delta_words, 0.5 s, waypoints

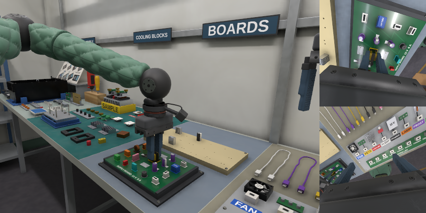R 296 77 307, 0 100 0, 49 0 -87, 110. L -12 276 552, 0 100 0, -70 0 -72, 19. Camera 308, 0 23 97, 100 -1 0

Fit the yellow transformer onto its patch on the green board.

R right 0 L down 2 tipaway 0 open 15
